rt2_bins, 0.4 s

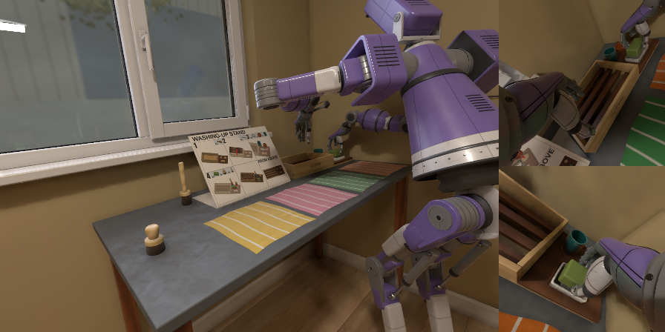R 651 -8 73, 0 0 -100, 88 48 0, 39, tips 15 18 124, 23 72 125, 6 72 125, -10 43 56. L 455 253 182, 0 0 -100, -100 -1 0, 68, tips 15 -5 124, 24 -88 125, 6 -88 125, -10 -41 66. Base. Camera -678 688 329, 97 -13 -21, -15 -99 -8

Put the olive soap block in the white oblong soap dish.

0 128 127 127 128 128 128 189 128 128 128 128 128 128 128 128 128 128 128 128 128 128 128 128 128 128 76 128 128 128 128 128 128 128 128 128 128 128 128 128 128 128
